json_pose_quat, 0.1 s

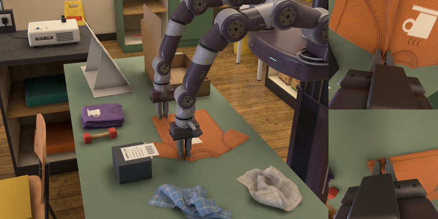R 511 -146 15, 0 0 -100, -100 0 0, 16. L 513 149 14, 0 0 -100, -100 0 0, 16. Base. Camera 894 1276 815, -23 -85 -47, -96 27 -1
{"right": {"position": [0.511, -0.146, 0.015], "rotation": [0.000, -0.707, 0.707, 0.001], "gripper": 0.016}, "left": {"position": [0.513, 0.149, 0.014], "rotation": [0.001, 0.707, -0.707, 0.002], "gripper": 0.016}, "base": [0.000, 0.000, 0.000]}

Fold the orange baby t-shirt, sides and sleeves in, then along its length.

{"right": {"position": [0.510, -0.146, 0.012], "rotation": [0.000, -0.707, 0.707, 0.002]}, "left": {"position": [0.512, 0.150, 0.011], "rotation": [0.002, 0.707, -0.707, -0.001]}}
